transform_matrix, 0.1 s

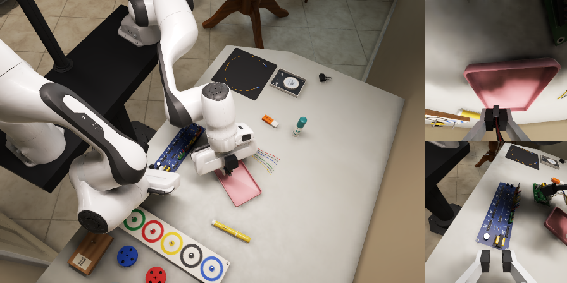R 546 -307 74, -4 79 -62, 96 21 20, 16. L 740 -197 48, 33 -26 -91, 64 77 1, 7. Camera 827 -552 859, -19 45 -87, 90 44 4
right matrix: -0.283 0.958 -0.042 0.546 0.583 0.207 0.786 -0.307 0.762 0.198 -0.617 0.074; gripper: 0.016
left matrix: -0.698 0.637 0.326 0.740 0.583 0.771 -0.257 -0.197 -0.415 0.011 -0.910 0.048; gripper: 0.007

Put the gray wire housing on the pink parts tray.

right matrix: -0.377 0.924 -0.061 0.542 0.616 0.299 0.728 -0.314 0.691 0.237 -0.683 0.082
left matrix: -0.743 0.561 0.366 0.752 0.504 0.828 -0.246 -0.194 -0.441 0.002 -0.898 0.029; gripper: 0.000
